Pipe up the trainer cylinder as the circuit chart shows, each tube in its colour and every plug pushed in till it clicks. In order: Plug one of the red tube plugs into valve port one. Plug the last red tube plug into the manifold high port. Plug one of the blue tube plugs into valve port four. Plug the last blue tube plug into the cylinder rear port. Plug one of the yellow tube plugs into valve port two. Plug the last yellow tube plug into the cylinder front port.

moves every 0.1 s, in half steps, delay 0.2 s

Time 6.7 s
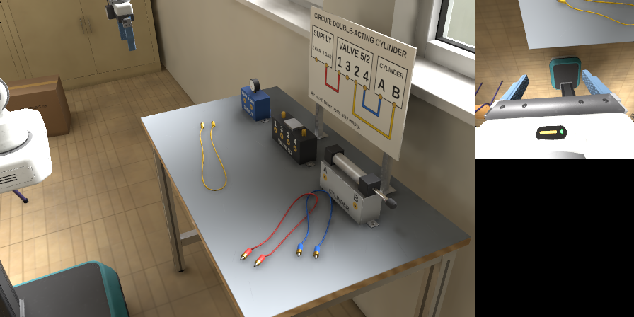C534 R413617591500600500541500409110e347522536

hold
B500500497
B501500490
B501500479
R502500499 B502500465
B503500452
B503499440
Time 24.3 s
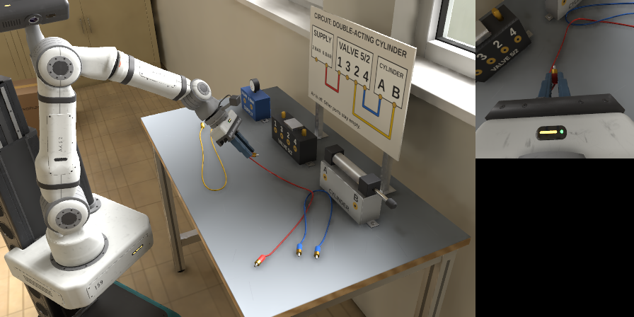C534 R505682528563576487480500402011e396594496

R500506560501462502500
R500506560502462499500
R501506562502460499500
R501506562500462500500
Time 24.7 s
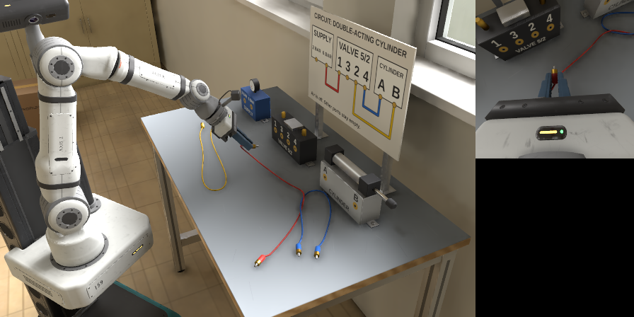C534 R505684542564577506509500400011e397594497

R504510570500464500500
R507512575501468502500
R514514568501476502500
R520514551500486500500
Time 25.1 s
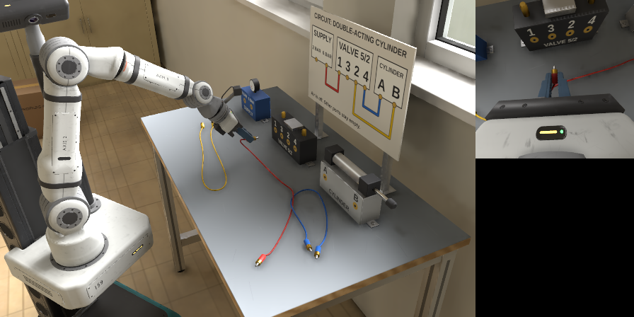C534 R506685556560577522535500406011e401595500

R520512533
R517510518502498499500
R512506507
R506502501500498500500
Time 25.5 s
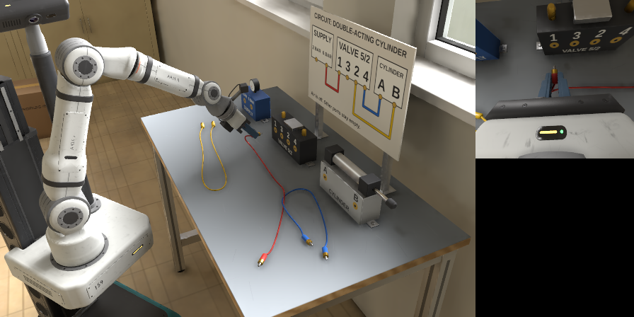C534 R510688564559576526541500409011e407598504

hold
hold
hold
hold
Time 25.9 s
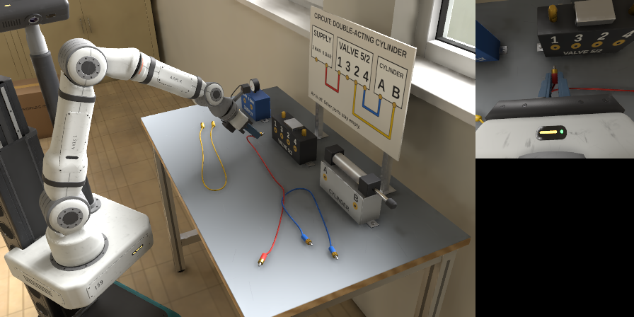C534 R511689564559577527541500409011e408598505

hold
hold
hold
hold
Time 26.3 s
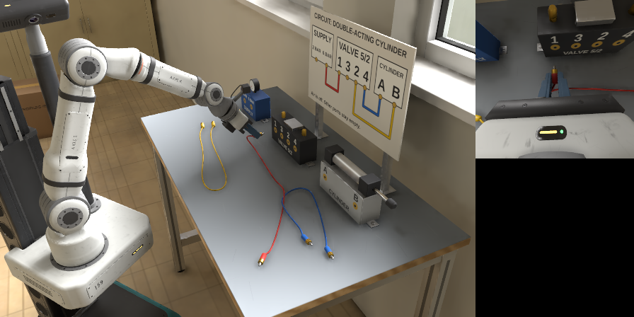C534 R511689564559577527541500409011e408598505

hold
hold
hold
hold
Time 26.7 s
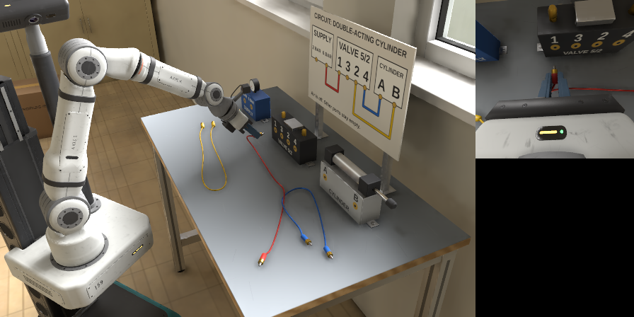C534 R511689564559577527541500409011e408598505

hold
hold
hold
hold
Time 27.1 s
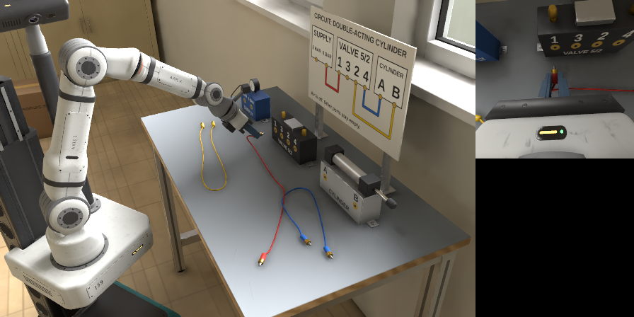C534 R511689564559577527541500409011e408598505

hold
hold
hold
hold
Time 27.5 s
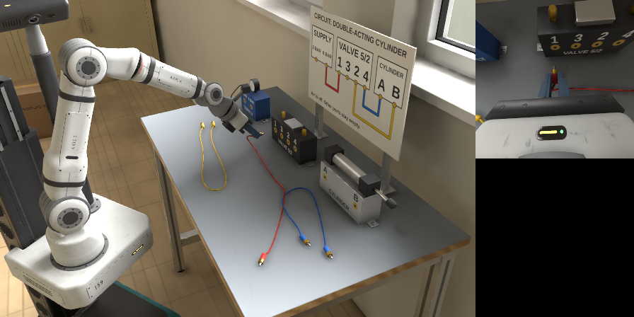C534 R511689564559577527541500409011e408598505

hold
hold
hold
hold
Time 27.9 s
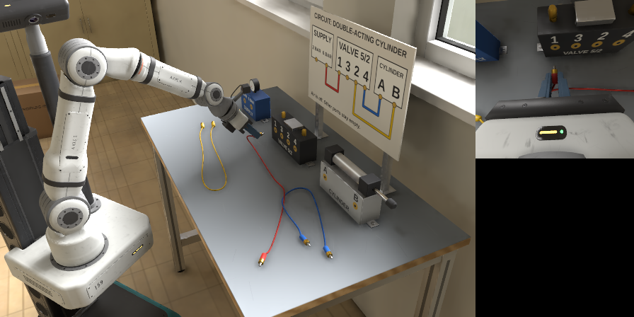C534 R511689564559577527541500409011e408598505

hold
hold
hold
hold
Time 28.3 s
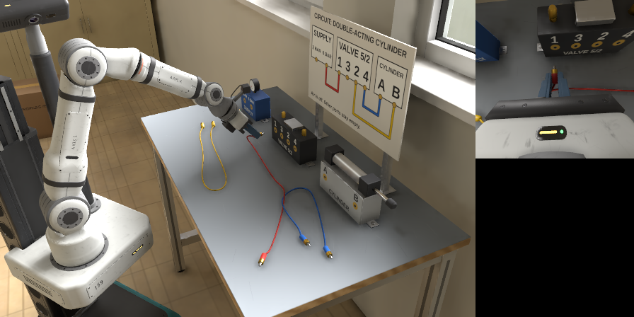C534 R511689564559577527541500409011e408598505

hold
hold
hold
hold
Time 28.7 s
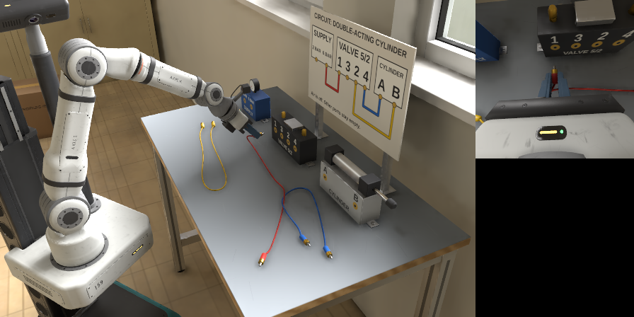C534 R511689564559577527541500409011e408598505

R521496505500502500500
R541494511
R542494513500502500500
R533494509
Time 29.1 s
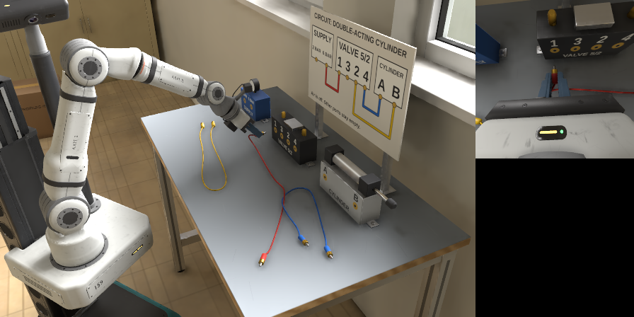C534 R515688566559577526541500409011e410599506

R524496508
R519500507
R514498507
R516498506
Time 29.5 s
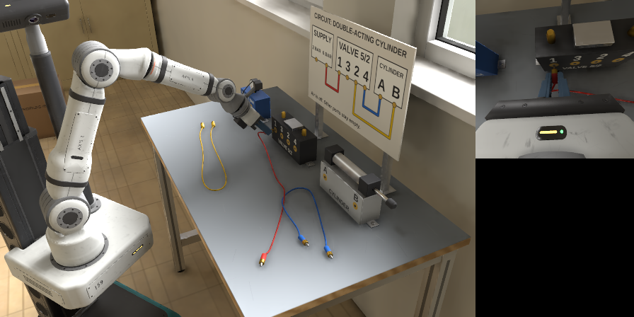C534 R520688567559577526540500408011e414601508

R517498508
R517498508
R517498508
hold
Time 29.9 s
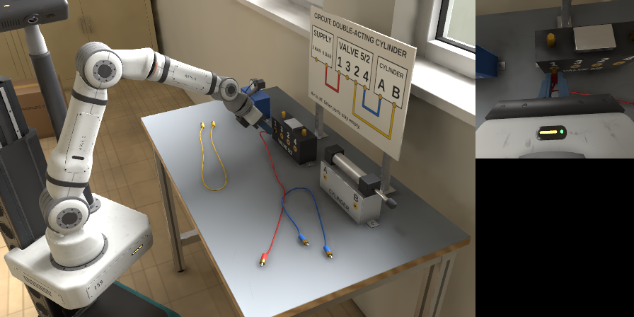C534 R522688568558577525540500408011e416602509

hold
R504498502
R497498499
hold
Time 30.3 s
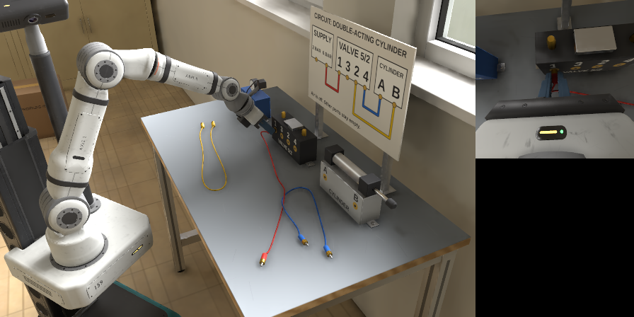C534 R522688568558577525540500408011e416602509

hold
hold
R496498498500500500519
hold
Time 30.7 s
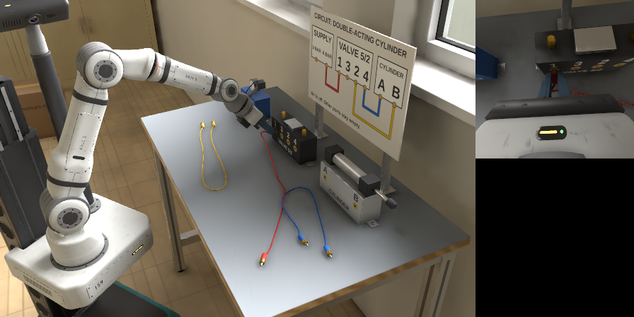C534 R522688568559577526540500408011e416602509

hold
hold
R500500500
hold
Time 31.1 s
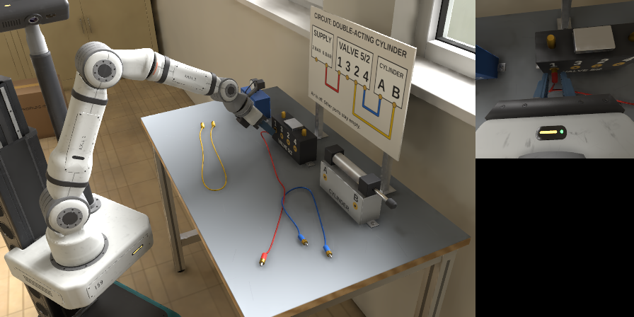C534 R522687568559576526540500408030e415602509

hold
hold
hold
hold
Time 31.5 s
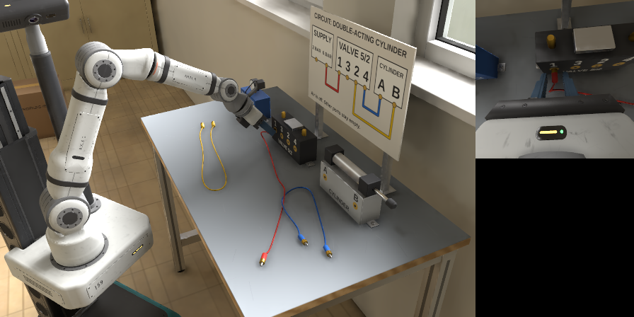C534 R522687568559576526540500408030e415602509

hold
hold
hold
hold
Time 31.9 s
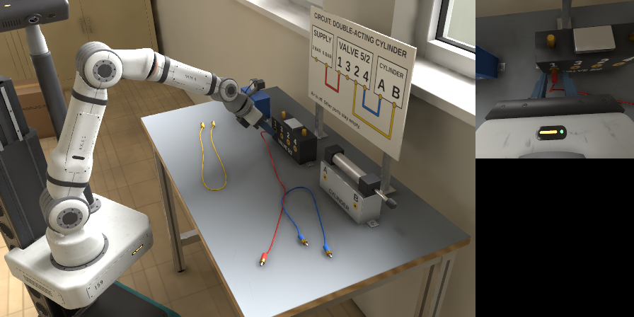C534 R522687568559577526540500408030e415602509

hold
hold
hold
hold
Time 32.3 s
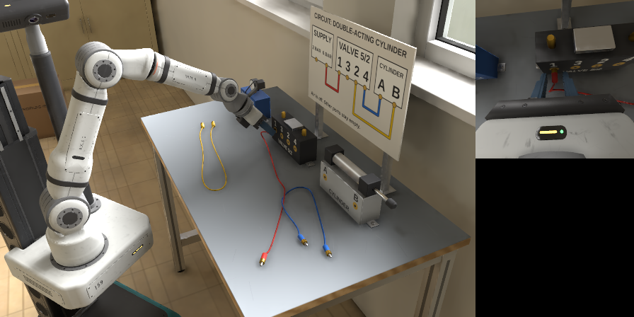C534 R522687568559577526540500408030e415602509

hold
hold
hold
hold
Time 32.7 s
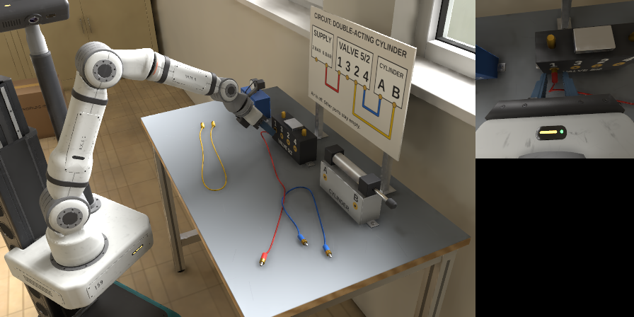C534 R522687568559577526540500408030e415602509

hold
hold
hold
hold
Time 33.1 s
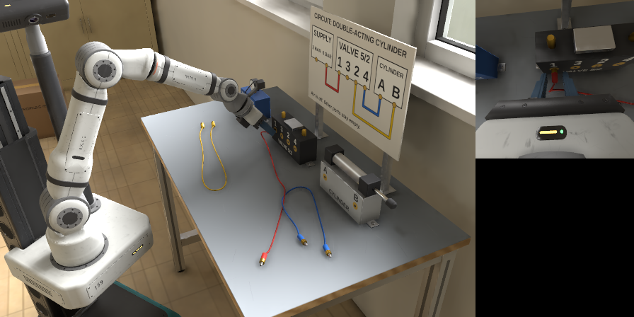C534 R522687568559576526540500408030e415602509

hold
hold
hold
hold
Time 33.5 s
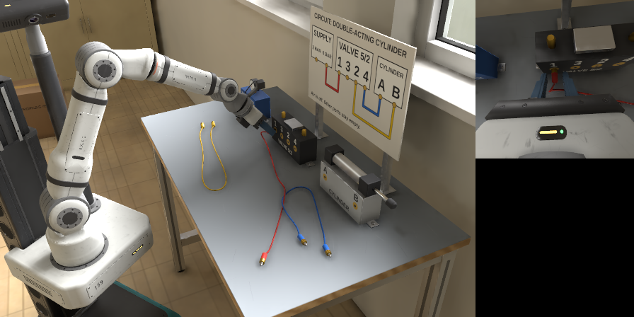C534 R522687568559577526540500408030e415602509

hold
hold
hold
hold
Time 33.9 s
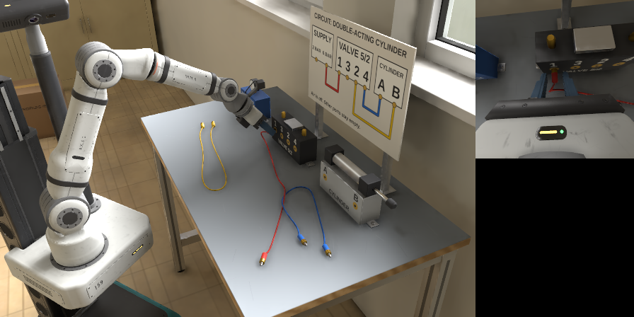C534 R522687568559577526540500408030e415602509

hold
hold
hold
hold
